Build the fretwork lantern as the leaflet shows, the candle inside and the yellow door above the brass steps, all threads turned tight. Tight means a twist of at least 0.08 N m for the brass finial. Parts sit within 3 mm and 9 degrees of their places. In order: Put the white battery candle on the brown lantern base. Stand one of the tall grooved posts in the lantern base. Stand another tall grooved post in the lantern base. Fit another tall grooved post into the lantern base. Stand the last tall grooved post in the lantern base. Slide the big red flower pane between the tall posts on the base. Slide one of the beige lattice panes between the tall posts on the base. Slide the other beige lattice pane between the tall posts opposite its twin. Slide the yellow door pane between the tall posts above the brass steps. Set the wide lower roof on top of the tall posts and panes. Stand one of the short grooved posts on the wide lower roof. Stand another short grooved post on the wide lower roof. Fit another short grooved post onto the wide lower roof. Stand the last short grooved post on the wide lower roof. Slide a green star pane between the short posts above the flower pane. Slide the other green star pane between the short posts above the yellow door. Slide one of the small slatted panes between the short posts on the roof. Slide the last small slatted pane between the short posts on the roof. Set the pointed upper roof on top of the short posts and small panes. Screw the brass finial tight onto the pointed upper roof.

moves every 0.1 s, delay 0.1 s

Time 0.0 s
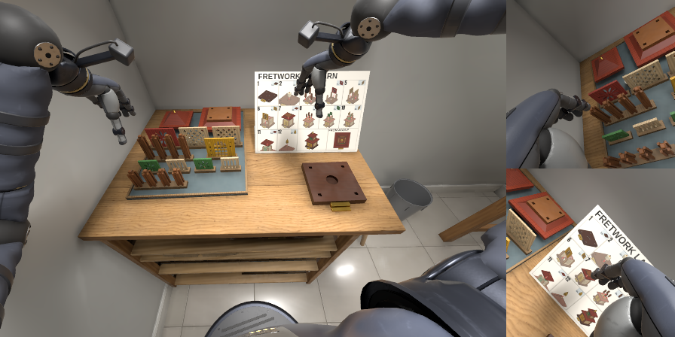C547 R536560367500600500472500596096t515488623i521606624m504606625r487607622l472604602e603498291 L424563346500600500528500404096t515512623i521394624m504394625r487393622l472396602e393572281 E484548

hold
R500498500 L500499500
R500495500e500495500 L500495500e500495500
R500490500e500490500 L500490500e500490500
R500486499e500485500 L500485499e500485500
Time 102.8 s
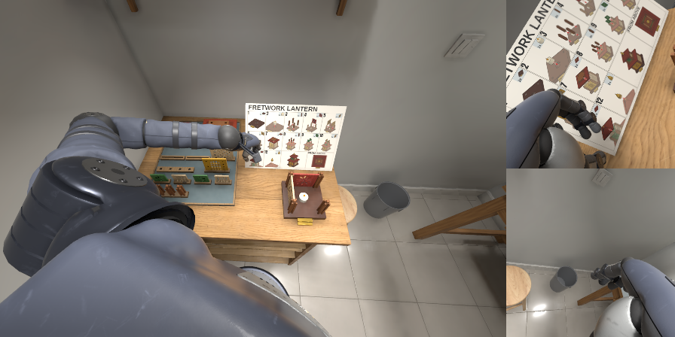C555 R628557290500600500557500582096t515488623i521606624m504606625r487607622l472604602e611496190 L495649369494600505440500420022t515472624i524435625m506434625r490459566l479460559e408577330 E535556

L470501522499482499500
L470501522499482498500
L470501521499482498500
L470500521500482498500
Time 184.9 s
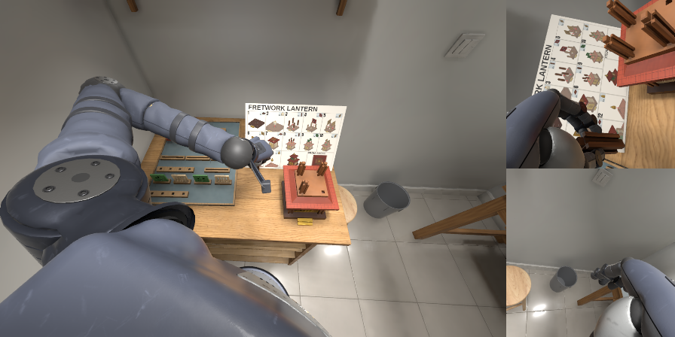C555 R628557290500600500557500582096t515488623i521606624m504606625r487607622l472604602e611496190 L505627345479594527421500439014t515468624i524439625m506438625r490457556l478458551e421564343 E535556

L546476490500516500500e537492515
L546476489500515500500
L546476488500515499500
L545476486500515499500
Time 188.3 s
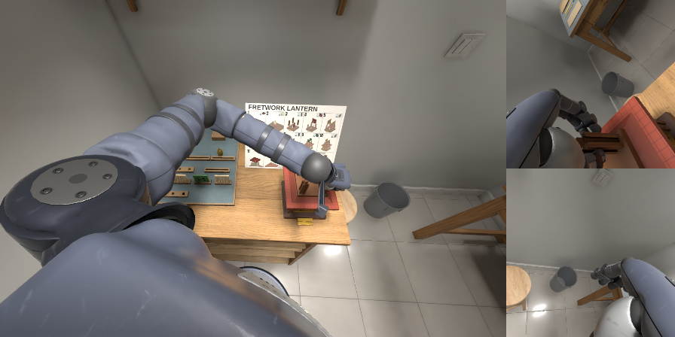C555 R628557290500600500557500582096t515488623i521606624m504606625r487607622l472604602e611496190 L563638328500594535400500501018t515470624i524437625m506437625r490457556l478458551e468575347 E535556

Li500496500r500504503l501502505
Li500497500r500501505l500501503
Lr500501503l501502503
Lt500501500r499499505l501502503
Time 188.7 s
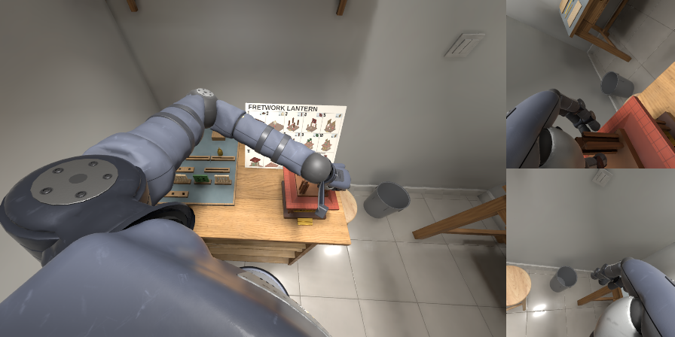C555 R628557290500600500557500582096t515488623i521606624m504606625r487607622l472604602e611496190 L563638328500594535400500501028t515475624i524432625m506431625r490460559l478460554e468575347 E535556

L500494500
L500484500r500499503l500500502
L500474500r500500502l500500502
L499466499
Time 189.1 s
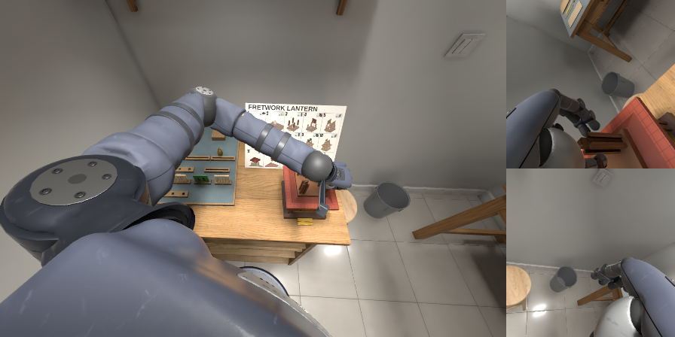C555 R628557290500600500557500582096t515488623i521606624m504606625r487607622l472604602e611496190 L563635328500594535400500501029t515475624i524431625m506431625r490459564l479462558e468573348 E535556

L495463501499498501500m500501500r500501502l500500501e498477506
L488465502499496501500t501493499i500503500m500504499r500501500l500499500e492479506
L477475504499494500500t500498500m500503500r500501501l500499501e481486505
L464487507498490500500t501495499m500503499r500500499l501500500e469493504
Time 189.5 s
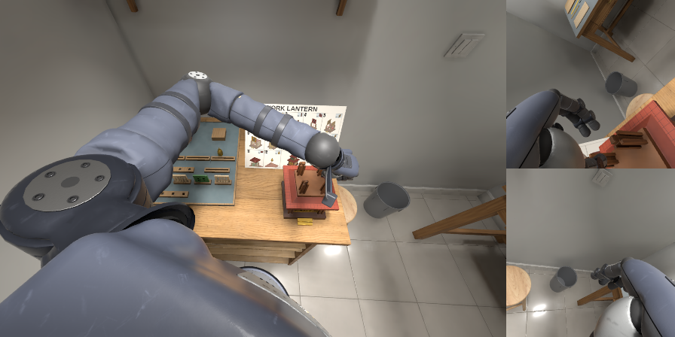C555 R628557290500600500557500582096t515488623i521606624m504606625r487607622l472604602e611496190 L560621328499594534400499498027t515474624i524432625m506432625r490460566l478461559e466565350 E535556

L454498510497487500500t501487497i499507498m500507498r500500497l501500498e461498501
L450507511497486500500t500499500i500501500m500501500r500499500l501500500e455504498
L449513510497486499500t500495499i499504499m500503499r500500499l500500499e452504495
L449515510497486499500t499507502i500497501m500497501r500500502l500500501
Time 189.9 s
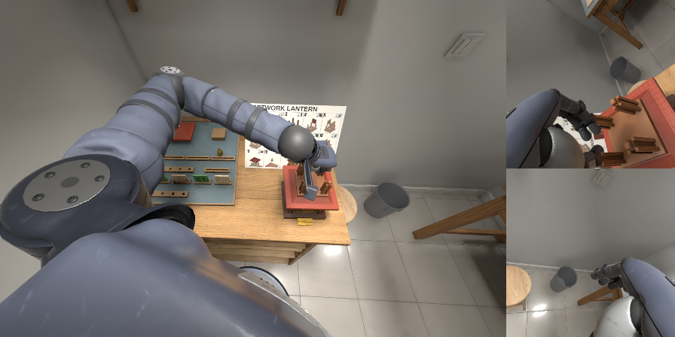C555 R628557290500600500557500582096t515488623i521606624m504606625r487607622l472604602e611496190 L542619332494595530402500481012t516465622i523437624m506438624r490460564l479461558e450564351 E535556

L449514510497486500500l500500501
L449514510497485500500
L449514510497485499500m500499501
L449514510497486499500
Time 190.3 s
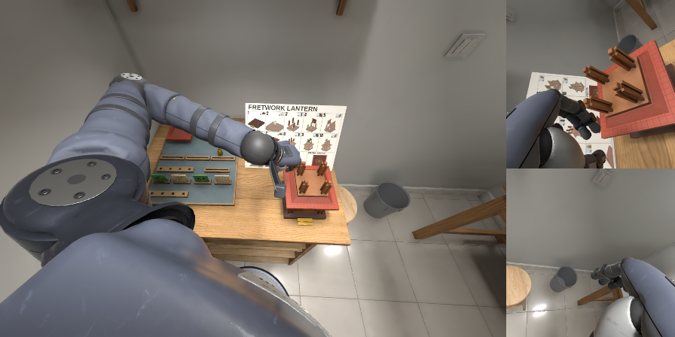C555 R628557290500600500557500582096t515488623i521606624m504606625r487607622l472604602e611496190 L520625336489597524408500460021t515471624i523435625m506435625r490460566l479461559e428565346 E535556

L449514511497486499500
L449514511497486498500
L449514510498486498500
L449514510498486499500
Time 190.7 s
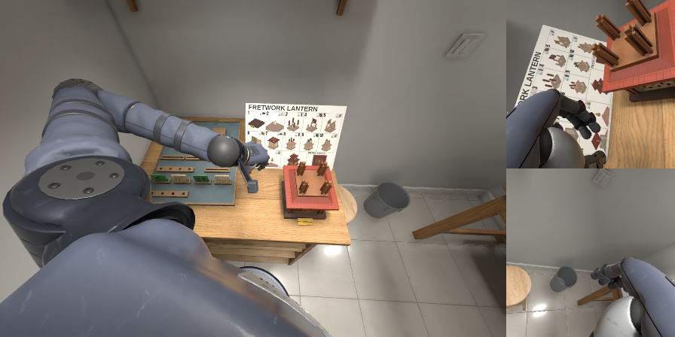C555 R628557290500600500557500582096t515488623i521606624m504606625r487607622l472604602e611496190 L498631340488598517419500442022t515471624i523434625m506435625r490460566l479461560e407561335 E535556

L449514510498485499500
L449514510498485498500
L448514510498486497500
L448514511498486497500
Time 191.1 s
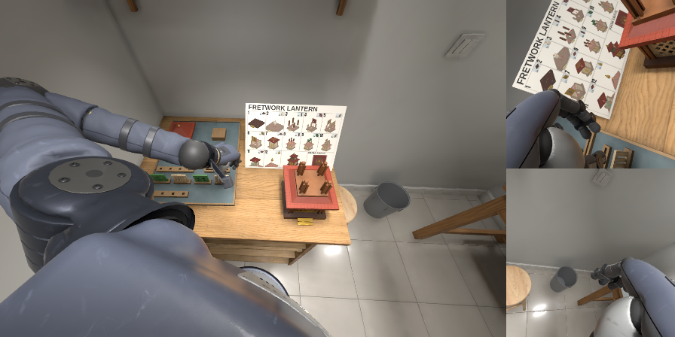C555 R628557290500600500557500582096t515488623i521606624m504606625r487607622l472604602e611496190 L476637344487599511433500425022t515471624i523434625m506435625r490460566l479461560e393553322 E535556

L448514511498486498500
L449514510498486498500e486483477
L449514510498485498500e488487478
L449513510499485497500e490490479
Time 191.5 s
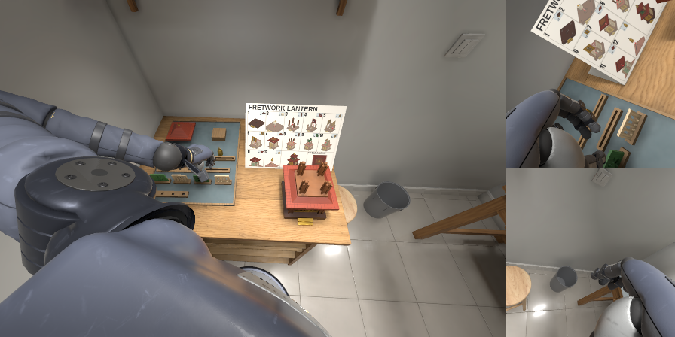C555 R628557290500600500557500582096t515488623i521606624m504606625r487607622l472604602e611496190 L453643349489599506450500413022t515471624i523434625m506435625r490460566l479461560e385544311 E535556

L448514510499486497500
L448514510499486497500
L449514510499486498500
L449514510499486498500
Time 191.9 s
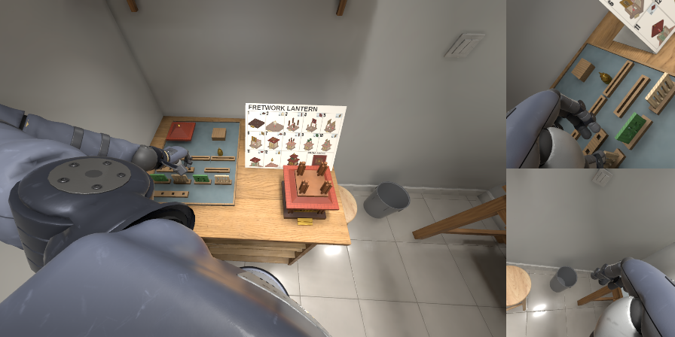C555 R628557290500600500557500582096t515488623i521606624m504606625r487607622l472604602e611496190 L431649353493600502470500405022t515471624i523434625m506435625r490460566l479461560e381540303 E535556

L449514510500485497500
L448514510500485497500
L452515509500487497500
L458518508500489498500
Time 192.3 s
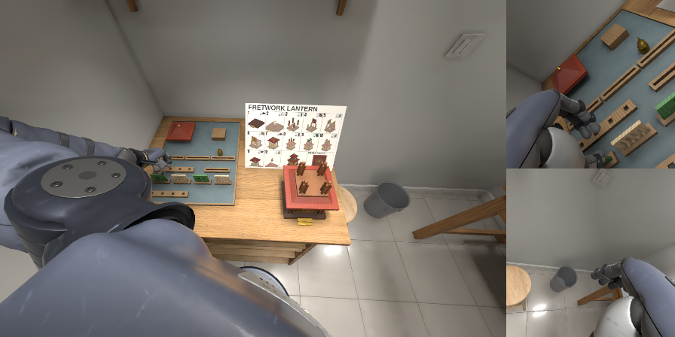C555 R628557290500600500557500582096t515488623i521606624m504606625r487607622l472604602e611496190 L409655357497600500492500400022t515471624i523434625m506435625r490460566l479461560e380540299 E535556

L470520506500492499500
L484519504500495500500
L493514502
L498506500500499500500
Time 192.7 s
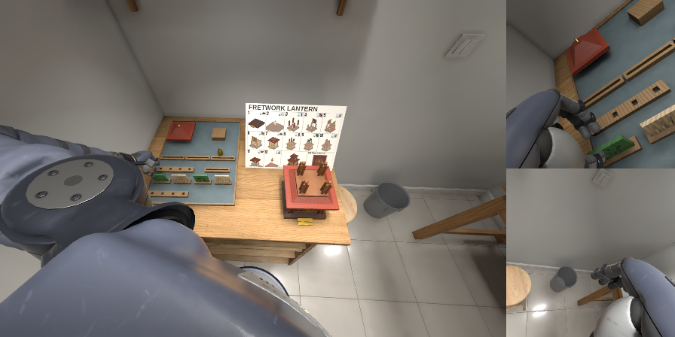C555 R628557290500600500557500582096t515488623i521606624m504606625r487607622l472604602e612496190 L396663360500600500504500400022t515471624i523434625m506435625r490460566l479461560e380546299 E535556

hold
hold
L500500500
L500505501
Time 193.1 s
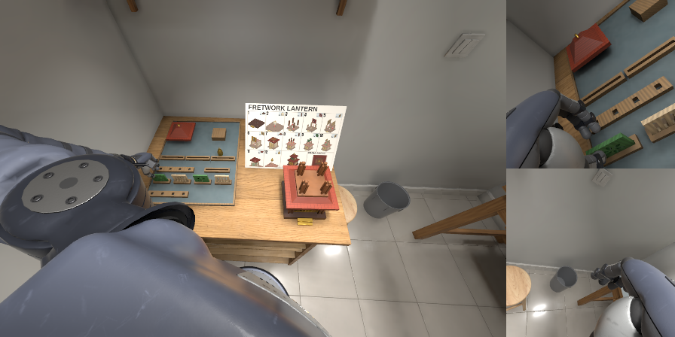C555 R628557290500600500557500582096t515488623i521606624m504606625r487607622l472604602e611496190 L395665360500600500505500400022t515471624i523434625m506435625r490460566l479461560e380548300 E535556

L500514501e507506514
L500519501e512505527
L500519501e516504533
L500514500e513504526
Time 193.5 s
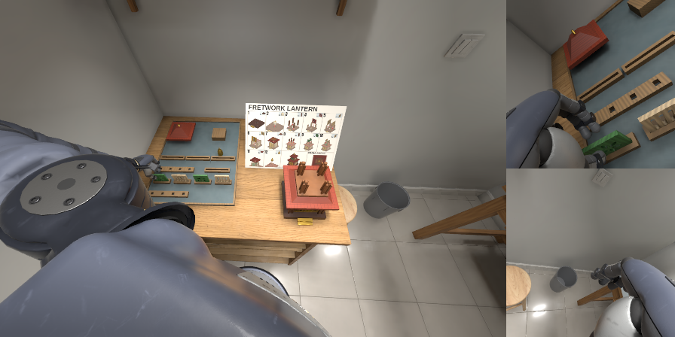C555 R628557290500600500557500582096t515488623i521606624m504606625r487607622l472604602e611496190 L395670360500600500505500400022t515471624i523434625m506435625r490460566l479461560e382550306 E535556

L501507500
hold
L500499499
Lt500495500i500504500m500505500
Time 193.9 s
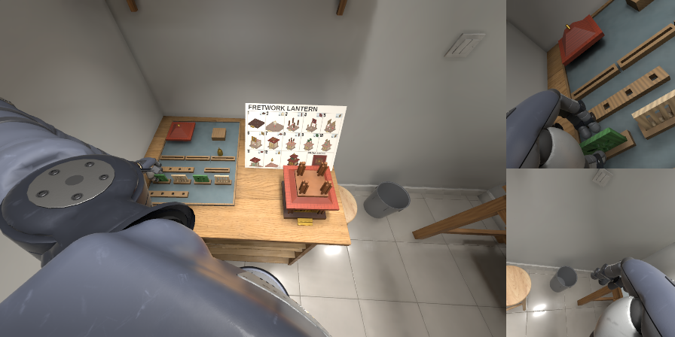C555 R628557290500600500557500582096t515488623i521606624m504606625r487607622l472604602e611496190 L395674360500600500505500400022t515471624i523434625m506435625r490460566l479461560e386551312 E535556

hold
Li500504500m500506500
Lt500496500i500504500m500506500
Li500504500m500506500
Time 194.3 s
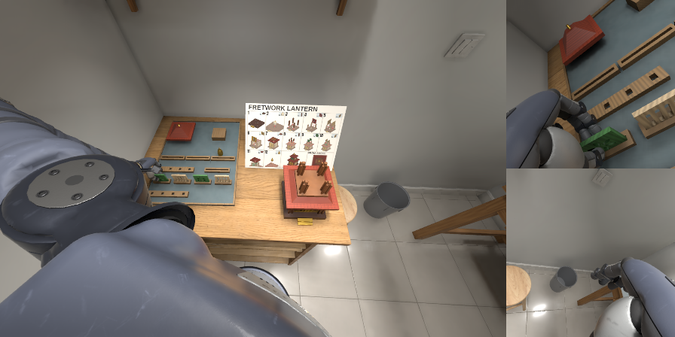C555 R628557290500600500557500582096t515488623i521606624m504606625r487607622l472604602e611496190 L395674360500600500505500400013t515467624i523438625m506440626r490460566l479461560e386551312 E535556

Lt500496500i500505500m500506500
Lt500496500i500505500m500506499
Lt500501500i500505500m500501499
Li500505500
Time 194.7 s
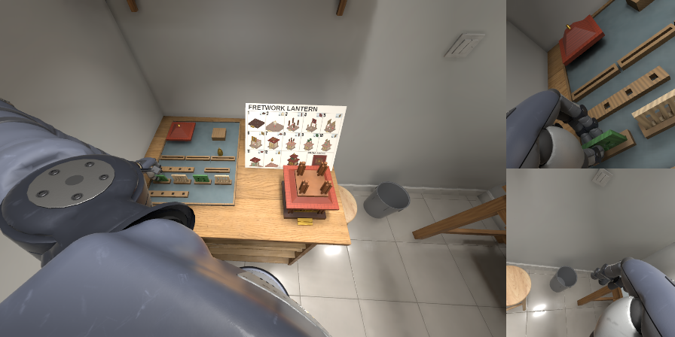C555 R628557290500600500557500582096t515488623i521606624m504606625r487607622l472604602e611496190 L395674360500600500505500400004t515464625i523444625m507446626r490460566l479461560e386551312 E535556

Lt501495499i500501500m499504499
Lt501488497i499502498m499506498r500500498l500500498
Lt502484495i499504497m499508497r500500497
L500496500t501484495i499506498m500509496r500500497l501500497
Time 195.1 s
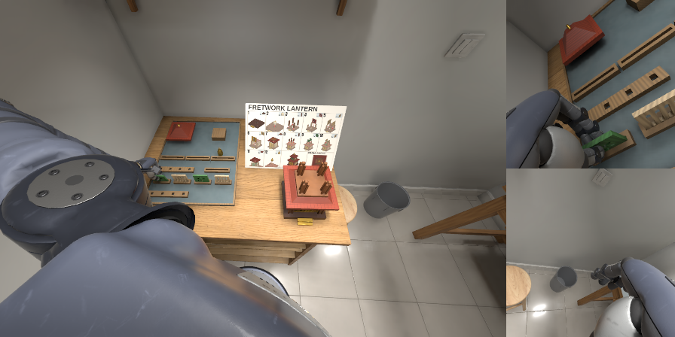C555 R628557290500600500557500582096t515488623i521606624m504606625r487607622l472604602e611496190 L395674360500600500505500400002t515464625i523447625m506446626r490460566l479461559e386551312 E535556

L500489500i499505498r500500497
Re500500501 L500481499m499509495r500500497l501499497e491487484
L501473498t501486495r500500497
L507464498
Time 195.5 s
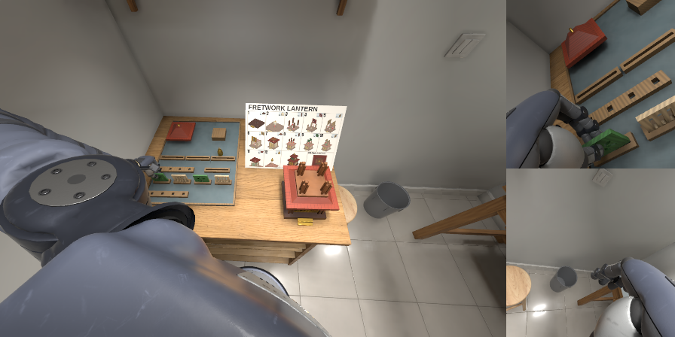C555 R628557290500600500557500582096t515488623i521606624m504606625r487607622l472604602e611496190 L395669360500600500505500400001t515463624i523446625m507446626r490460562l479461556e383548308 E535556

L515456499i499506498r500499497l500500498
L524454499
L534458498
L542465497r500499498l500499498
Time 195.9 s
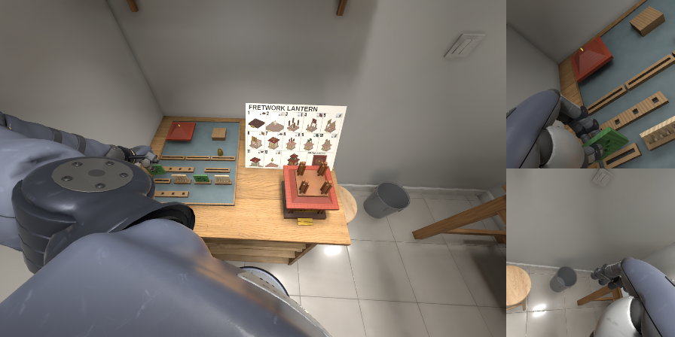C555 R628557290500600500557500582096t515488623i521606624m504606625r487607622l472604602e611496190 L401652359500600500505500400001t515463624i524446625m506447626r490459558l479460553e381535300 E535556

L546471497
L548476497
L550480496r499499499l500499499
L552484496
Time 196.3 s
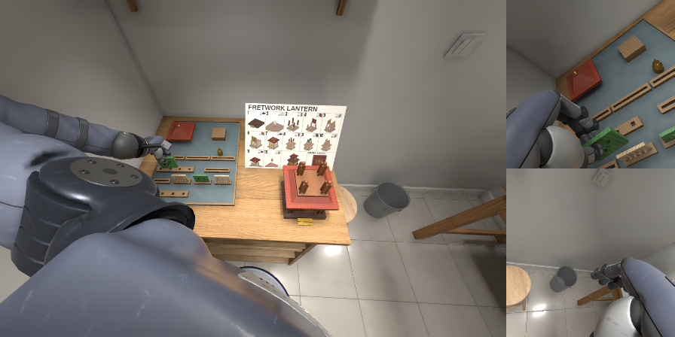C555 R628557290500600500557500582096t515488623i521606624m504606625r487607622l472604602e611496190 L420638358500600500505500400001t515463624i524446625m506447626r490458557l478459551e383528301 E535556

L553486496
L553486496
L553487496
L552487497
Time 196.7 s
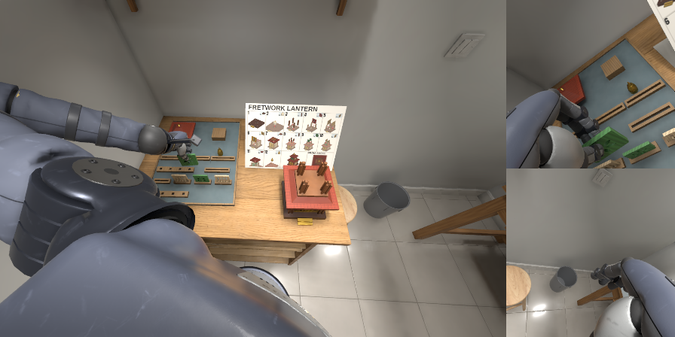C555 R628557290500600500557500582096t515488623i521606624m504606625r487607622l472604602e611496190 L443632356500600500505500400001t515463624i524446625m506447626r490458556l478458551e385534307 E535556

L552487496
L553487496
L553487496
L553486496
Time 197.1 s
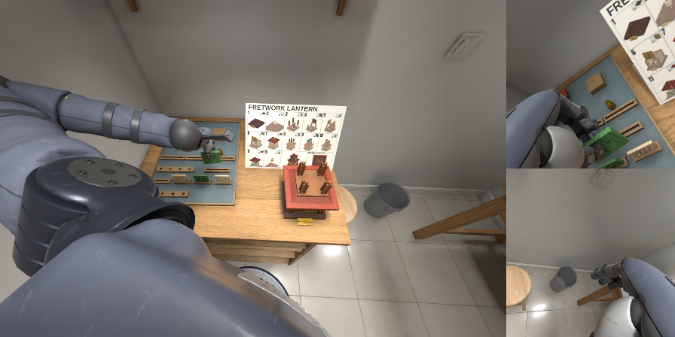C555 R628557290500600500557500582096t515488623i521606624m504606625r487607622l472604602e611496190 L465626354500600500505500400001t515463624i524446625m506447626r490458556l478458551e391549320 E535556

L553486496
L553487496e549533534
L552487496t499487495m500509495r500499500e554527531
L552487496501500500500e557523527
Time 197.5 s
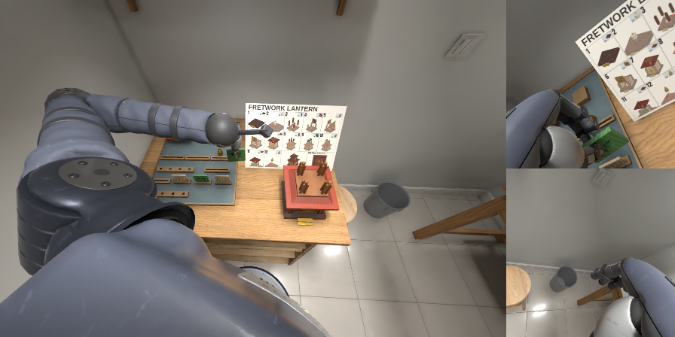C555 R628557290500600500557500582096t515488623i521606624m504606625r487607622l472604602e611496190 L488620352500600499505499400001t515463624i524446625m506447626r490458556l478458551e409566335 E535556

L553487495e559519523
L553487495e560514519
L553487495e560508515
L553487495500501500500e559495514
